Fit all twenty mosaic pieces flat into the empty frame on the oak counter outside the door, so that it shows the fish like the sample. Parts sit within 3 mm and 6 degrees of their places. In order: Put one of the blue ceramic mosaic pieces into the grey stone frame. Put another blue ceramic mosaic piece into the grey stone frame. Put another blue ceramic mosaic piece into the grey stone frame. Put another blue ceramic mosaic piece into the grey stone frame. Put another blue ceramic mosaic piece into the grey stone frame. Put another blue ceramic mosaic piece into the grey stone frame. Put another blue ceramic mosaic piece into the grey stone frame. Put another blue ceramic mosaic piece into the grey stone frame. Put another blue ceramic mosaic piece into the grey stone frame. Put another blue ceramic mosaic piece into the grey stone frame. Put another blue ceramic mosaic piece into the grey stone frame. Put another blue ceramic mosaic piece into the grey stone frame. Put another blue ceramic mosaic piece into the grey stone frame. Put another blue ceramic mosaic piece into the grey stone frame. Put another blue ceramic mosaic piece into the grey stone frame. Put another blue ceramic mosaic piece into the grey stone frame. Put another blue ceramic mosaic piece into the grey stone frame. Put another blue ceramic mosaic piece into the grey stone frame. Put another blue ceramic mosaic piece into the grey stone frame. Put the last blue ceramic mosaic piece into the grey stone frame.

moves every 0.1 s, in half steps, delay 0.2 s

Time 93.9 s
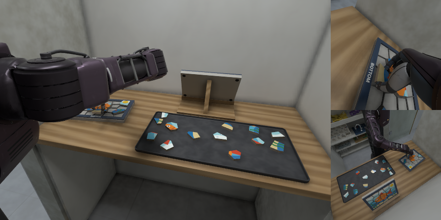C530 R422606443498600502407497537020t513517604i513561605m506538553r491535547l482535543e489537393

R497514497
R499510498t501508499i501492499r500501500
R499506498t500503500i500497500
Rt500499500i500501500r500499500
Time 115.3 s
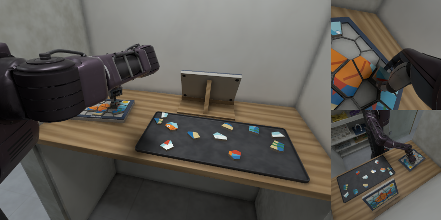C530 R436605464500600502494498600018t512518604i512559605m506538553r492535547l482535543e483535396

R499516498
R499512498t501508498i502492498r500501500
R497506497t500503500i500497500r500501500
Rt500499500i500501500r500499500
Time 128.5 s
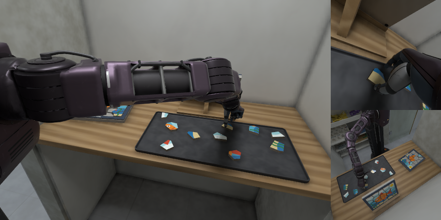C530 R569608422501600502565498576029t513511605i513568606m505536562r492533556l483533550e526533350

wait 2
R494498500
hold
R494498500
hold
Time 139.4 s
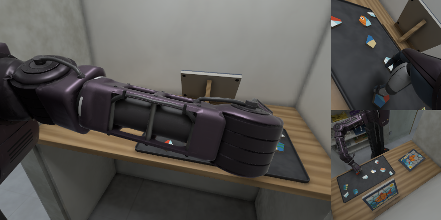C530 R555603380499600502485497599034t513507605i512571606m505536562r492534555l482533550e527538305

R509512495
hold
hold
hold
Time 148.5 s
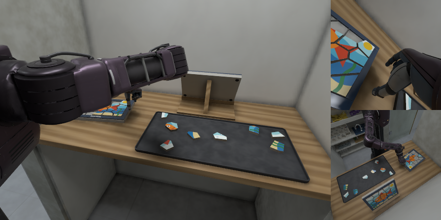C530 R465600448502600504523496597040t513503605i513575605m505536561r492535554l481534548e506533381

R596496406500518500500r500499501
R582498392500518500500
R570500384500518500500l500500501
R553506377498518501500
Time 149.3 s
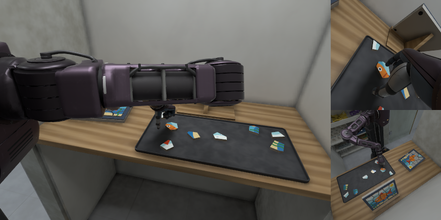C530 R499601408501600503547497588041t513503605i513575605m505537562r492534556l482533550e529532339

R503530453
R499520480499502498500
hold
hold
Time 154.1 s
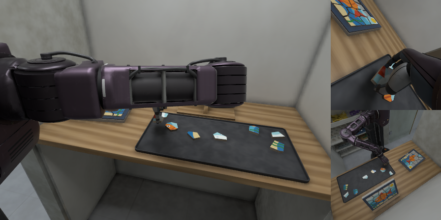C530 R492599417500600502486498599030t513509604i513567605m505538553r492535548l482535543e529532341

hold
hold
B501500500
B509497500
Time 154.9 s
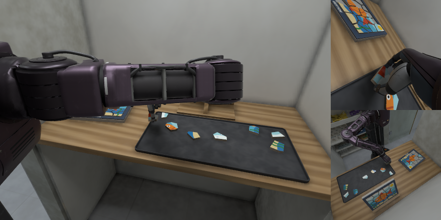C530 R487598420499600503476497597030t513509604i513567605m505538553r491536547l482535542e529532347

B549486501
B539488500
B525493500
hold
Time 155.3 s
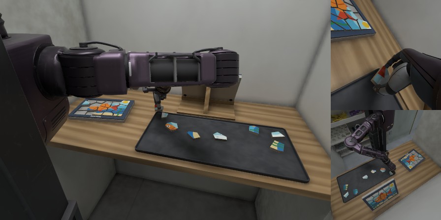C530 R492599443499600502476498597030t513509604i513567605m505538553r491536547l482535542e535532368

hold
hold
hold
hold
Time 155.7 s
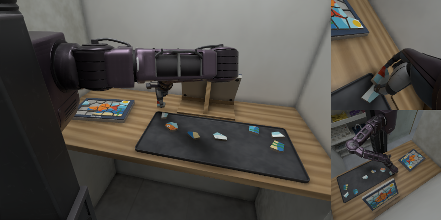C530 R494599449499600502476498597030t513509604i513567605m505538553r491536547l482535542e536532374

hold
hold
hold
R477500506500486500500
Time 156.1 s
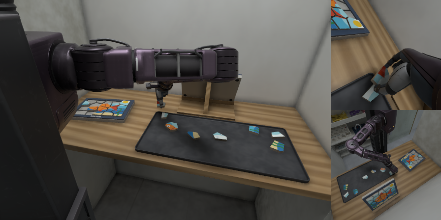C530 R494599449499600502476498597030t513509604i513567605m505538553r491536547l482535542e536532374

R452500514500470500500t502512499i500489498
R424502524502450499500
R404502531502438499500
R392502533499430498500
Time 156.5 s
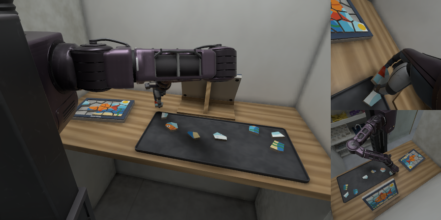C530 R490599450499600502467498594030t513509604i513567605m505538553r491536547l482535542e535532377

R390500534499428498500
R390500534502426499500
R392502533503428500500
R391502531502428499500e428516589
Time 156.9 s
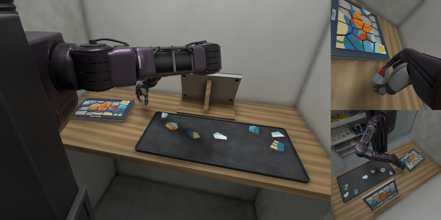C530 R470600457499600501428499570030t514509604i512566605m505538553r491536547l482535542e528533394

R391500531500428500500t499512499e414520590
R389500533501426502500
R392502533501428502500
R398508531503432500500
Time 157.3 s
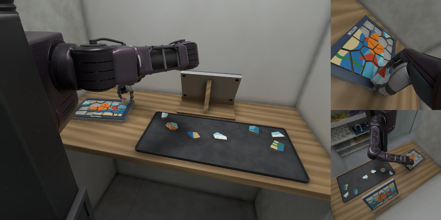C530 R448600463499600501404499527030t514509604i512566605m505538553r491536547l482535542e514535413

R410514526503442500500
R436520517503458500500
R462524508503476500500
R484518503502490499500
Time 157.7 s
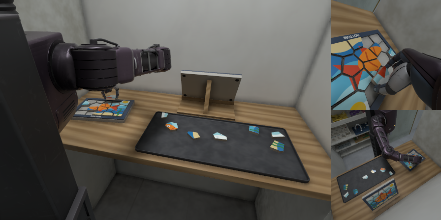C530 R428602470498600501402498481030t513509604i512566605m505538553r491536547l482535542e491543427

hold
hold
hold
hold
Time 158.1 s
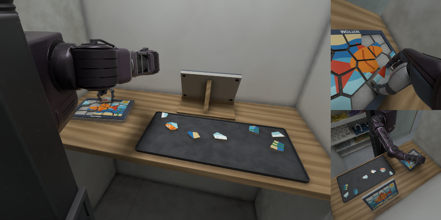C530 R423605471497600501405498470030t513509604i512566605m505538553r491536547l482535542e483546429

hold
hold
R499498496
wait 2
R499498498500498500500
hold
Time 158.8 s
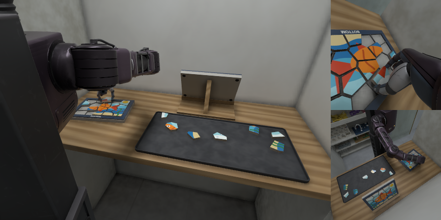C530 R423605471498600501405498470030t513509604i512566605m505538553r491536547l482535542e484546429

R496500498t499512499i502489499
R496508498503498500500
R499516498504496499500
R499516498504496499500
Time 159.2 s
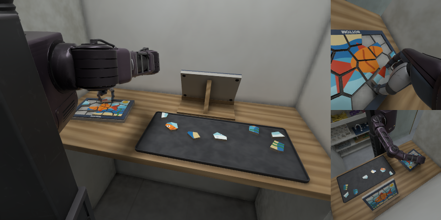C530 R423605471498600501405498469030t513509604i512566605m505538553r491536547l482535542e483546429

R499512498t501509499i501491499
Rt500503500i500497500
Rt500499500i500501500
Rt500497500i500503500
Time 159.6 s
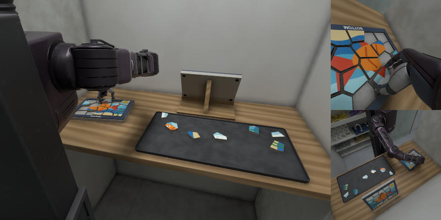C530 R423608471498600503406499467030t512510604i513567605m505538553r491536547l482535542e482547429

Rt500496500i500504500
hold
Ri500503500m500499503r500500501l500499502
Rt501500500m500499506r500499503l500499503
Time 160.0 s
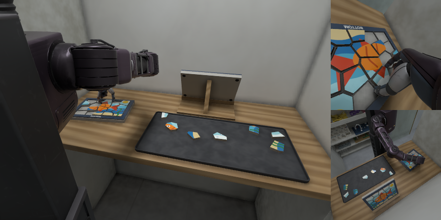C530 R423609471498600503406499467035t512507604i513570605m505538553r491536547l482535542e482547429

Rm500499506r501497504l501498505
Rm500500505r500499505l500500503
Rm500500504l500500502
Rr500501503l500500501
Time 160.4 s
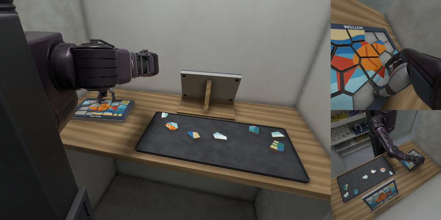C530 R423608471498600503406499467037t512505604i513573605m505536558r491534550l482533546e482547429

Rr500500502l500500501
Rr500500502l501500501
R497490497l501500501e503488503
R497472497l500500501
R510460497500508500500t500498500i499502500l500500501
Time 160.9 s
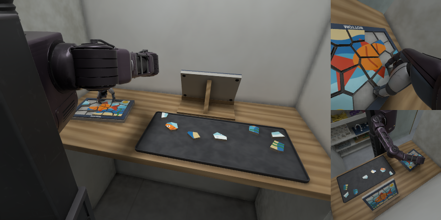C530 R423608471498600503406499467037t512505604i513573605m505536562r492534554l481533548e482547429

R530460493500520500500
R558472488500538500500i500502500
R581486482500556500500
R597496476498568501500e610470442
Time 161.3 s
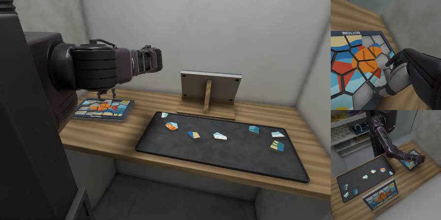C530 R425603471498600504404499470038t512504604i512574605m505536562r491534555l482533549e488543428

R600498473498570501500
R599498472498570501500
R598498470500570500500
R598498468500572500500
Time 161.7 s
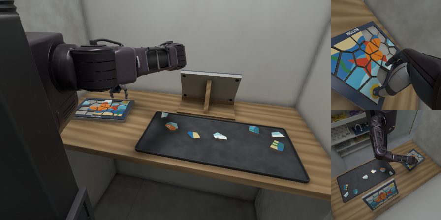C530 R444601467500600504401499515040t512504604i513575605m505536562r491534555l482533549e509537417

R595498465498572501500
R594498463498572501500
R594500463498572501500
R593500461498572501500
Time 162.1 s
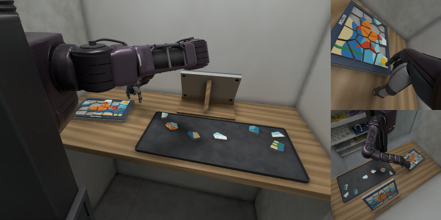C530 R464600461501600504420498560040t512504604i513575605m505536562r491534555l482533549e524532401

R592500460500572500500
R592498457500572500500
R591498456500570500500
R591500453500572500500
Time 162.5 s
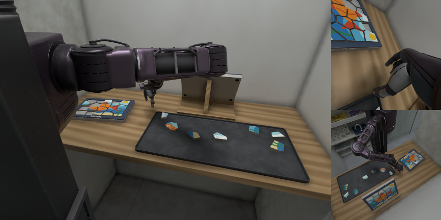C530 R483601453501600502458498591040t512504604i513575605m505536562r491534555l482533549e533533384

R587500451500572500500
R585500449500572500500
R584500448500570500500
R584500445500570500500
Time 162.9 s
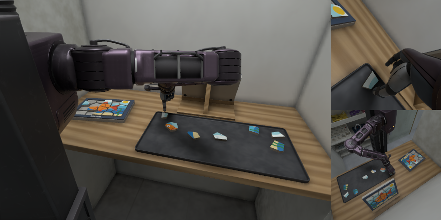C530 R502600444502600502507498600040t512504604i513575605m505536562r491534555l482533549e537532369

R583500444500570500500
R583500441500572500500
R582500439500572500500
R580500436500572500500
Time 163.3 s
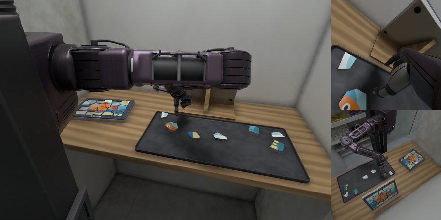C530 R519600433502600502553498585040t512504604i513575605m505536562r491534555l482533549e538530358

R578500435500572500500
R577504433498570501500
R577508430498572501500
R573516431499568498500
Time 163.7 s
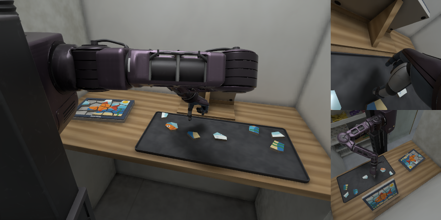C530 R536600420502600501587497549040t512504604i513575605m505536562r491534555l482533549e538528351

R567524436499562498500
R551530449499550498500
R534532466500534500500
R514524483500518500500
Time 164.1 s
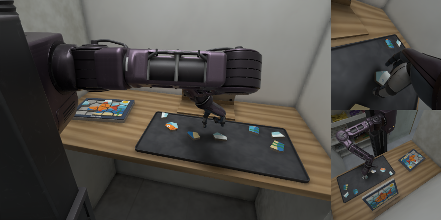C530 R551603406502600500600498505040t512504604i513575605m505536562r491534555l482533549e538527346

R505512493
hold
hold
hold
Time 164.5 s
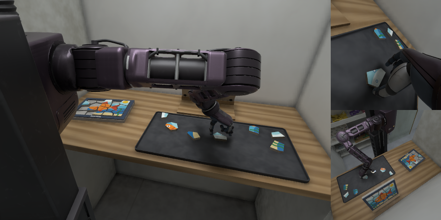C530 R556608402502600500599498488040t512504604i513575605m505536562r491534555l482533549e538528348

hold
hold
R497500503
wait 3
R498506501
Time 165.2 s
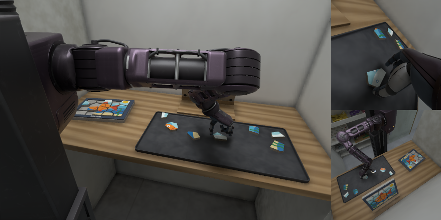C530 R556608402502600500599498488040t512504604i513575605m505536562r491534555l482533549e538528348

R498514501
R498520501
R498518501
R498512501
hold
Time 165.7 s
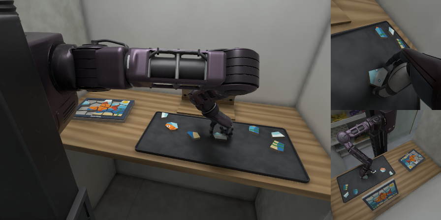C530 R556611402502600500599498488040t512504604i513575605m505536562r491534555l482533549e538528349

R497500500
R497498500t500505500i500495500
hold
Rt500505500i500495500
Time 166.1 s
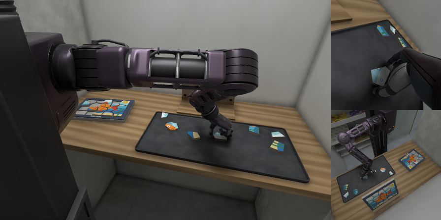C530 R556612402502600500599498488040t512504604i513575605m505536562r491534555l482533549e538529351

Rt500504500i500495500
Rt500503500i500495500
Rt500504500i500499500
Rt500503500i500497500
Rt501507499i501492499m500500498r500500498l501500499
Rt501510499i501489499m500500497l501500498
Rr500500498
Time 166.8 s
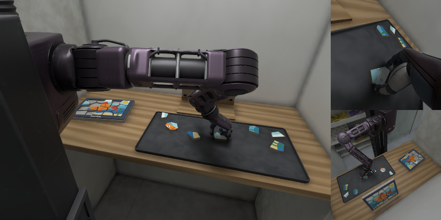C530 R556612402502600500599498488030t512510604i513569605m505536562r491534555l482533549e538529350

Rt501511499i501488499m500500497r500500498l500500498
Rr500500498l500500498
Rt501512499m500500497r500500498
Rr500500498l500500498
R498490501
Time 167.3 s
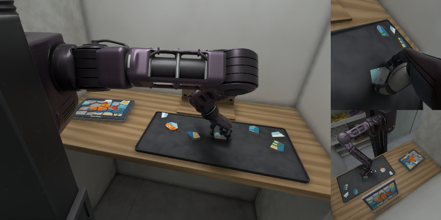C530 R556612402502600500599498488029t512510604i513567605m505536558r492534552l482533546e538529350

R498472501m500500498r500500498l500501498
R488458510500492500500
R468454524500480500500m500500498r500501498
R443458547500464500500
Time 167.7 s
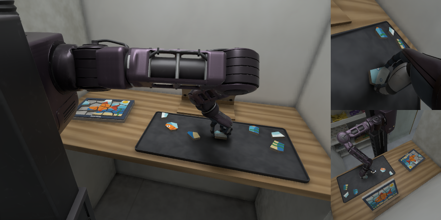C530 R556610402502600500599498488029t512510604i513567605m505536555r492534550l482534544e538528349

R419464568500446500500
R403476581499434498500m500501499r500501499l500501499
R398488580500432500500
R395498580500432500500
